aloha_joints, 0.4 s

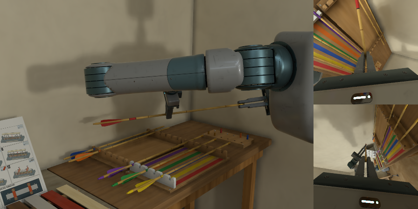R joints 13 20 0 116 94 -74 65, 540 -94 248, 24 97 -10, -41 1 -91, 9. L joints 79 57 -87 126 52 -65 -26, 625 226 211, 56 -21 -80, 79 -14 60, 7. Torso joints 824. Base. Camera -620 803 581, 90 -38 -23, -39 -92 0
[1.376, 1.002, -1.511, 2.206, 0.903, -1.137, -0.457, 0.06, 0.226, 0.350, -0.004, 2.033, 1.649, -1.287, 1.131, 0.07, 0.824, 0.000, 0.000, 0.000]

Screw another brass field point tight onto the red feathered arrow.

[1.239, 1.060, -1.487, 2.298, 0.544, -1.044, -0.304, 0.00, 0.230, 0.389, -0.039, 2.030, 1.667, -1.243, 2.210, 0.00, 0.824, 0.000, 0.000, 0.000]
